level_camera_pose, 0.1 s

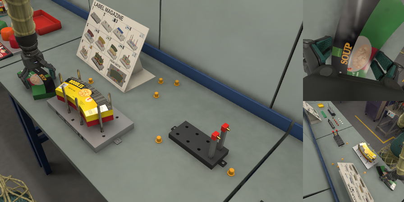R -513 772 1028, 0 100 -1, -79 -1 -61, 112. Base. Camera 784, 0 65 76, 100 -1 0
R372693507500600499421499439112 B500500500

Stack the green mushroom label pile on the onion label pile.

R372693507500600499421499439084
